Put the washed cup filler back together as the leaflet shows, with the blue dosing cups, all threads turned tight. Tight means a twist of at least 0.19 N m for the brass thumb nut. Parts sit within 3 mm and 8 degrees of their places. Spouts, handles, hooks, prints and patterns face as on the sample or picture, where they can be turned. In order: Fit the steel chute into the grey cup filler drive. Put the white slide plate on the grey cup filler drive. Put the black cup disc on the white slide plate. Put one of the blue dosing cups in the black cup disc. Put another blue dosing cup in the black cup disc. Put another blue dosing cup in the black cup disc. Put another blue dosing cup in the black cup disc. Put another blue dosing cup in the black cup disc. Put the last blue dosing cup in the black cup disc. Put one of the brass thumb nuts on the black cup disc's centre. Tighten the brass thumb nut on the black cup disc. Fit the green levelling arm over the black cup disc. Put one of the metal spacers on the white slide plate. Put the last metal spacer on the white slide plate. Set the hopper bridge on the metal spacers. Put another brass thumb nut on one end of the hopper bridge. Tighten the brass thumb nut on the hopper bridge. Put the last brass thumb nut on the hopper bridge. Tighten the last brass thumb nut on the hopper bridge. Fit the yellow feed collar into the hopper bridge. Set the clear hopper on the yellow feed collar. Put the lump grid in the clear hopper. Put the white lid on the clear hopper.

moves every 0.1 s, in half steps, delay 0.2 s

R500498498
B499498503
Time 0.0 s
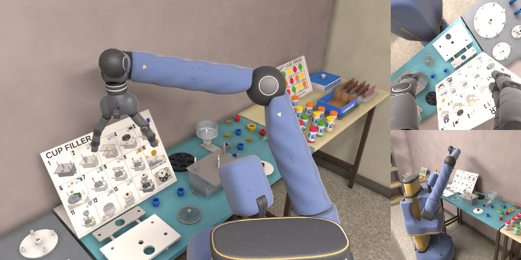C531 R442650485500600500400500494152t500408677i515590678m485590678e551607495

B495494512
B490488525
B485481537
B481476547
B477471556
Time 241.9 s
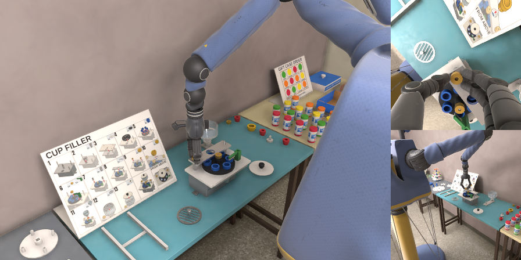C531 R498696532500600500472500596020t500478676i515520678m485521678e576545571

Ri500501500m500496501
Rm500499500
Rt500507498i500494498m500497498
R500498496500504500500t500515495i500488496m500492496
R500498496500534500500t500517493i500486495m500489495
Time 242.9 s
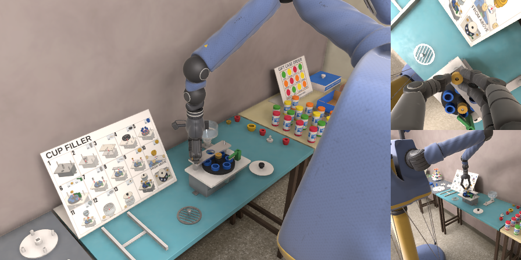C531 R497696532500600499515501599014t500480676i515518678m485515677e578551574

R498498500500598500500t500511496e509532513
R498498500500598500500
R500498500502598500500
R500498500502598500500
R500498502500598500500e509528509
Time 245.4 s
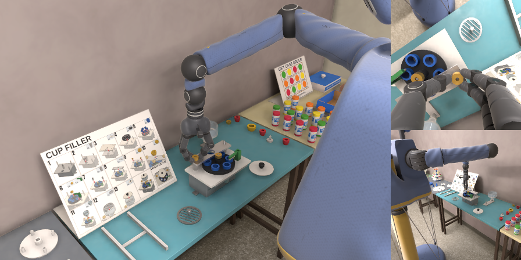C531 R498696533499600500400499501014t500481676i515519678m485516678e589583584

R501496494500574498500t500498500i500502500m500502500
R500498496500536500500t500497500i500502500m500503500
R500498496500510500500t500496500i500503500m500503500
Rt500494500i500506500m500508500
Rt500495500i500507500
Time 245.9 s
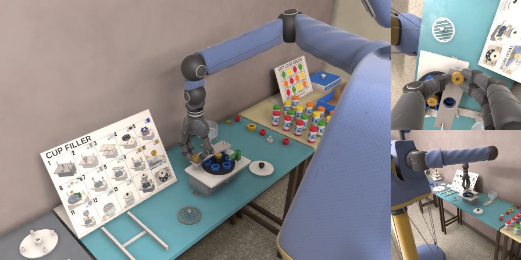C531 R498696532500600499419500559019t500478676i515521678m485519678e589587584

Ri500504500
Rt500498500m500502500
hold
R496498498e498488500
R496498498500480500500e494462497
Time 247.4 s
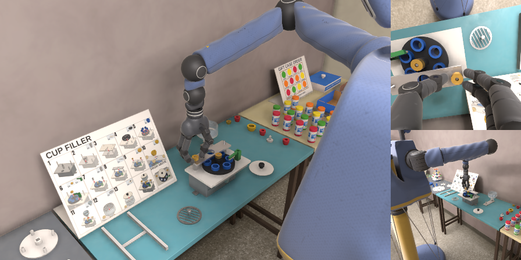C531 R497696533500600500424500435032t500472676i515526678m485526678e585572581

R500498498500408500500
R498496498500406500500
R498498498500402500500e495478494
R498496498500406500500
R500496496500410500500
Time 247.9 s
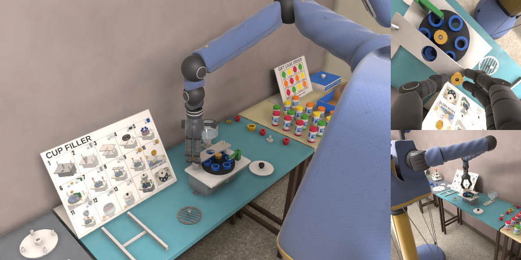C531 R497696533500600500503500400032t500472676i515526678m485526678e584566580

R497498494500414500500e498500500
R498498496500410500500
R498498496500404500500
R500496496500404500500e493478493
R499496494500404500500
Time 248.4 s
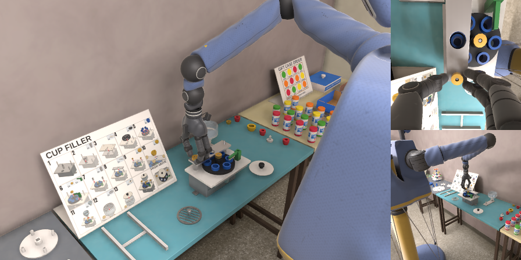C531 R496696533500600500579500438032t500472676i515526678m485526678e582562578

R499498494500402500500e493474491
R500496496500402500500
R502496496500404500500
R502496496498402500500e493476491
R502498496498402500500
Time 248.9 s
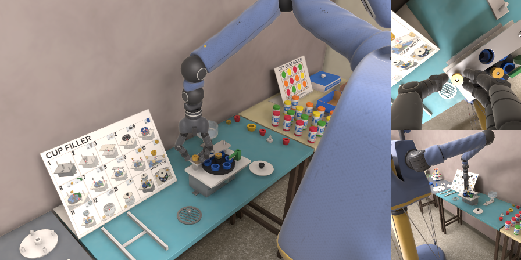C531 R496696532500600500597500526032t500472676i515526678m485526678e579555575

R502498496500402500500
R502498496500402500500t500504500i500495500m500496500e488474485
R502496496500402500500
R502496496500404500500t500504500i500495500m500496500
R502496498500402500500t500504500i500495500m500496500e491476487
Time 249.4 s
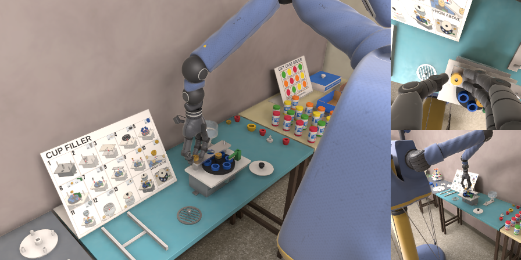C531 R497696532500600500536500593028t500474676i515524678m485525678e576546571

R502498498500404500500t500504500i500495500m500496500
R502498498500434500500t500504500i500495500m500496500e491482489
R502498498500472500500t500499500i500495500m500496500
Ri500499500m500495500
Rt500503499i500498499m500499500
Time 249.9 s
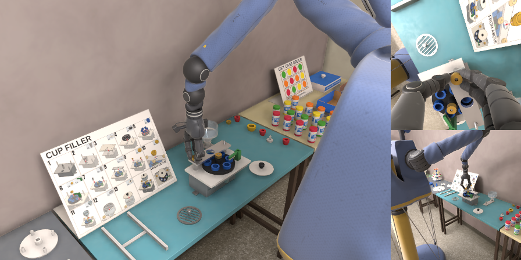C531 R497696532500600500461500592018t500478677i515517678m485519678e573540567

R500498498500502500500t500511497i500493497m500495498
R500498496500530500500t500518494i500488496m500491496e517542524
R500498496500570500500i500489496
R500498500500592500500t500514495i500488496m500490497
R498498500500598500500t500513495i500489496m500491497
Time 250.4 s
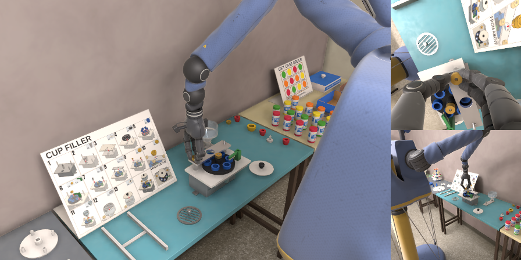C531 R497696532500600500477500597014t500480676i515516678m485517678e576546571

R498498500502600500500i500490496m500492497
R500498500502598500500t500513495m500493497
R500498500500598500500
R500498500500598500500t500512495e511532513
R500498500502598500500
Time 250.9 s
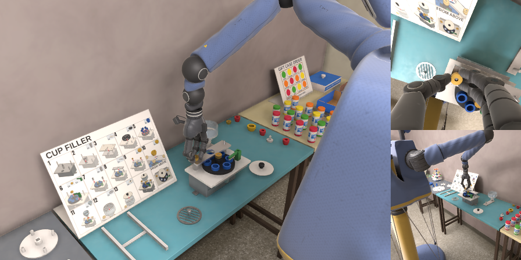C531 R497696532500600500563500578014t500480677i515515678m485516677e580556576

R500498500502598500500i500492497
R502498500500598500500e507530509
R502498500500598500500
R502498500502598500500
R502498500502596500500e500512502
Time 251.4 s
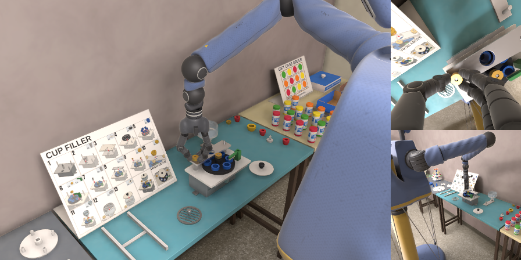C531 R497696532500600499600500496014t500479676i515515678m485516677e583563579

R502498500500590500500
R504498500500588500500e504516504
R504498500500592498500
R504498498500594498500
R504498498502596500500e505526506
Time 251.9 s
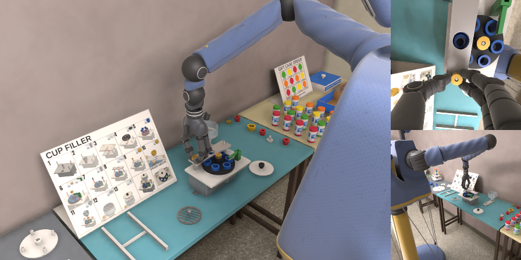C531 R497696533500600500560500420014t500480676i515516678m485517677e584567580

R504498498502598500500
R504498496500596500500i500491497
R504498496500594500500e504524504
R504498496502594498500
R504498496502594498500
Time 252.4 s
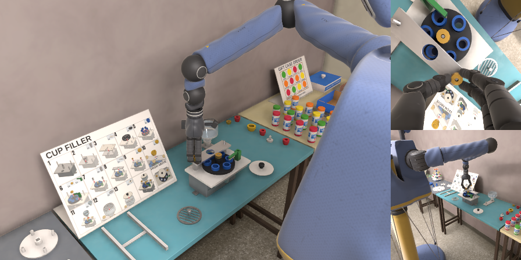C531 R497696533499600499474499404014t500480676i515516678m485517677e586574582

R504498496500592500500e509522505
R501498494500592500500
R501498494502594500500
R502498496502594500500e504522504
R501500494500594500500
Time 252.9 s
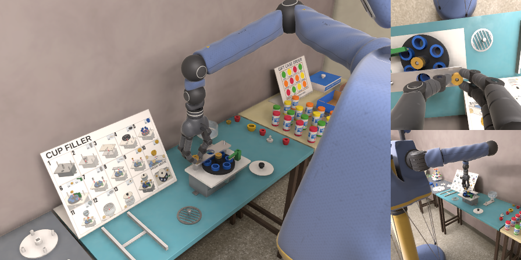C531 R498696532500600499408500460014t500480676i515516678m485517678e587580583

R499498494500592500500t500506498i500494498m500495499
R500498496502592498500t500501500i500499500m500499500e502518504
R500498496502584498500t500499500i500501500m500501500
R500498496500550500500t500497500i500502500m500503500
R502498500500516500500t500496500i500504500m500503500
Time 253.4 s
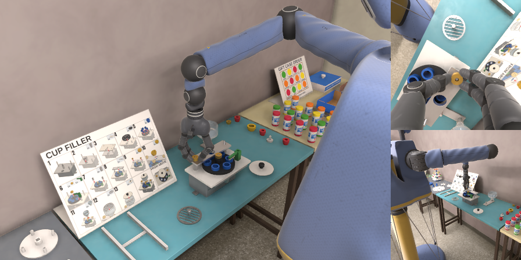C531 R497696532500600500411500545016t500479676i515517679m485518678e587584583

Rt500493500i500510500m500506500
Rt500495500i500511500
Ri500510500m500504500
Ri500507500
R500498496500486500500
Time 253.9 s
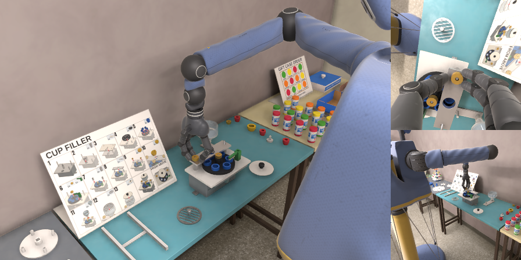C531 R498696532500600499418500557030t500472677i515526678m485525678e588585583

R500498498500450500500m500501500e500490500
R500498498500418500500i500499500
R500496498500406500500i500497500
R500498498500408500500i500496500e498482498
R500498500500408500500
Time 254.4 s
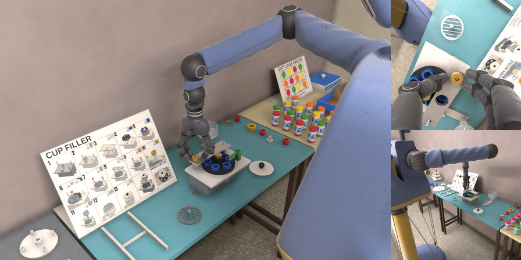C531 R497696532500600499401500517033t500472676i515530678m485526678e587582583

R500496500500408500500
R500498498500406500500e502482500
R498498498500406500500
R498496500500408500500e496480496
R498496498500408500500
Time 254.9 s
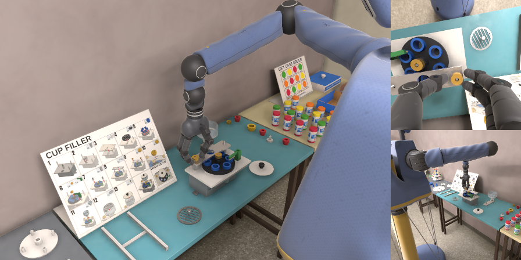C531 R497696533500600500425500434032t500472676i515527678m485526678e586576582

R498498498500406500500
R498498496500404500500e493482495
R498496496500404500500
R500498496500404500500e498478496
R498496496498404500500
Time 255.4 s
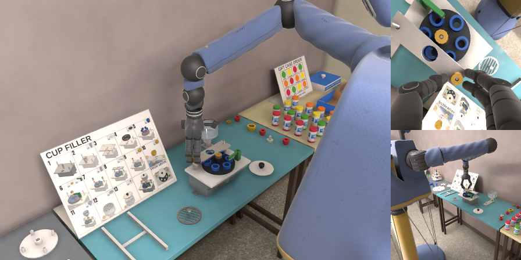C531 R497696533500600500505500400032t500472676i515527678m485526678e584570581

R498496498500402500500e495478494
R498498496500402500500
R500498496500404500500e493474493
R499498494500404500500
R500496496500402500500
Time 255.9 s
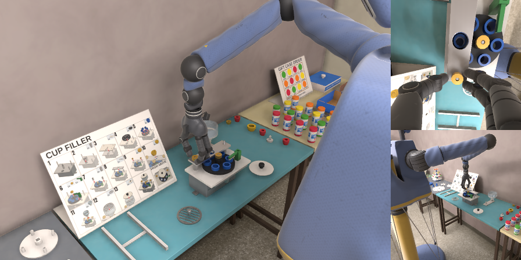C531 R496696533500600500583500444032t500472676i515527678m485526678e582563578

R500498496500402500500
R502498496500402500500e493474491
R499496494500402500500
R502496496500404500500
R502496496498404500500e495474490
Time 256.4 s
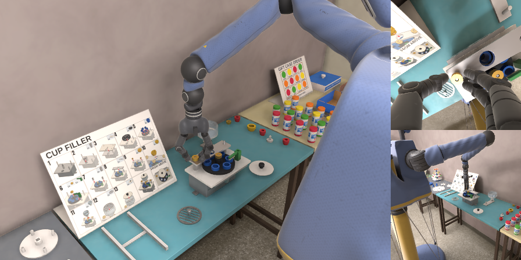C531 R496696532500600500594500533032t500472676i515527678m485526678e579556575

R502498496498402500500
R502498496500402500500t500504500i500495500m500495500
R502496496500402500500e491474487
R502498498500402500500t500504500i500495500
R502498498500404500500t500504500i500495500m500495500
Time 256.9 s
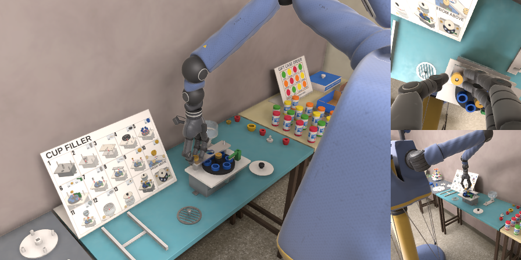C531 R497696532500600500530500595028t500474676i515525678m485524678e576548572

R502498498500410500500t500504500i500495500m500495500e491476487
R502498498500444500500t500504500i500495500m500495500
R500498498500480500500t500499500i500495500m500495500
Rt500499500i500499500m500501500
Rt500511496i500493497m500492497
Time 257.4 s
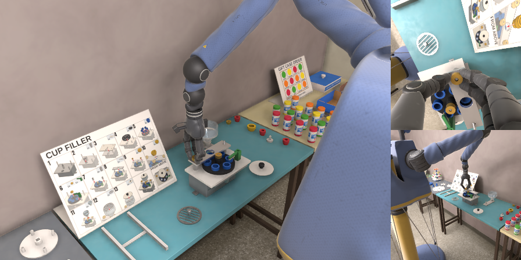C531 R497696532500600500461500592017t500479677i515518678m485518678e574542569

R502498496500508500500t500522491i500486494m500485494
R500498496500542500500t500530486i500480491m500479491
R500498498500578500500t500523490i500484493m500483493
R500496498500594500500e512530517
R500498498502598500500t500524489i500482493m500481492
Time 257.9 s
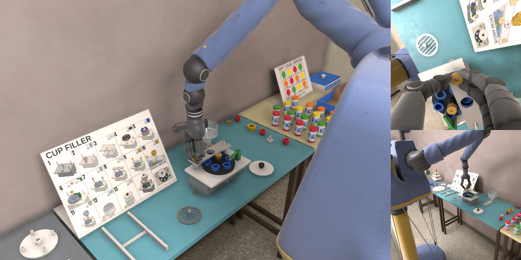C531 R497697532500600500481500598013t500481676i515516677m485516678e576546571

R500498498502598500500t500527487i500480491m500479491
R500496498500598500500e514532517
R502498498500598500500
R502496498500596500500
R502496498502598500500e509532513
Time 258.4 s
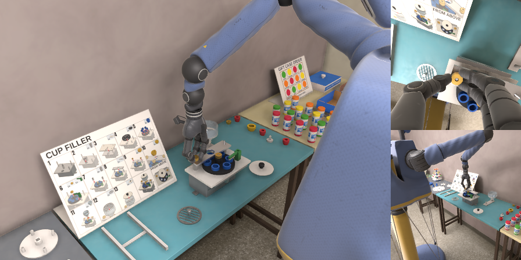C531 R497697532500600499567500574012t500481676i515515677m485516677e579553575

R502496498502598500500
R502496498500598500500e511526511
R504498498500598500500
R504498498502596500500
R504498496500596500500
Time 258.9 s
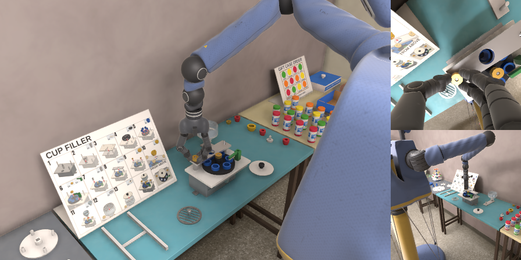C531 R497697532500600499599500489012t500481676i515515677m485516677e582561578

R504498496500598500500e509526509
R504498496500598498500
R504498496500596498500
R503498494500596498500e507528507
R503498494500596498500
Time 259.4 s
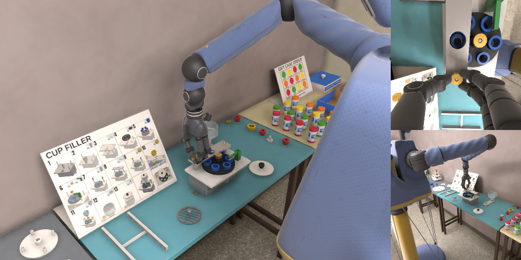C531 R497697533500600500552500414012t500481676i515515677m485516677e585568580

R503498494502594500500
R503498494502594500500e502524504
R503498494500592498500
R501498494498592500500
R501498494500594500500e507524505
